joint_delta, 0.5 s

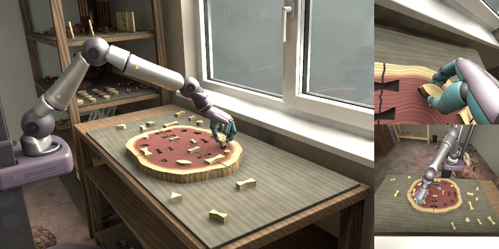R joints 29 45 1 70 -11 28 16, 658 -325 79, 0 0 -100, 81 -59 0, 21, tips 15 27 124, 24 61 126, 6 63 125, -10 42 56, -22 42 51. Torso joints 516. Base. Camera -97 -1412 582, 46 83 -31, 86 -50 -6

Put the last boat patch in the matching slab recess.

R500504497502500494502486t502522493i498487496m500490496r500500500l500500500 B500500500
